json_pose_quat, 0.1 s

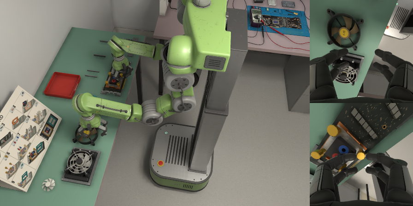R 431 -139 43, -5 5 -100, -68 -73 0, 19, tips 19 -18 131, 18 18 131, -18 17 131, -18 -17 131. L 458 298 114, 0 0 -100, -97 -24 0, 61, tips 18 38 141, 18 -38 140, -18 -39 140, -18 39 140. Base. Camera 43 892 1295, 11 -57 -82, -98 -18 0
{"right": {"position": [0.431, -0.139, 0.043], "rotation": [0.012, -0.930, 0.366, 0.033], "gripper": 0.019, "thumb": [0.019, -0.018, 0.131], "index": [0.018, 0.018, 0.131], "middle": [-0.018, 0.017, 0.131], "ring": [-0.018, -0.017, 0.131]}, "left": {"position": [0.458, 0.298, 0.114], "rotation": [0.001, 0.788, -0.616, 0.001], "gripper": 0.061, "thumb": [0.018, 0.038, 0.141], "index": [0.018, -0.038, 0.140], "middle": [-0.018, -0.039, 0.140], "ring": [-0.018, 0.039, 0.140]}, "base": [0.000, 0.000, 0.000]}

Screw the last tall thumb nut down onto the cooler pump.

{"right": {"position": [0.427, -0.146, 0.043], "rotation": [0.004, -0.987, 0.154, 0.035], "index": [0.018, 0.017, 0.131]}, "left": {"position": [0.458, 0.298, 0.115], "thumb": [0.018, 0.039, 0.140]}}
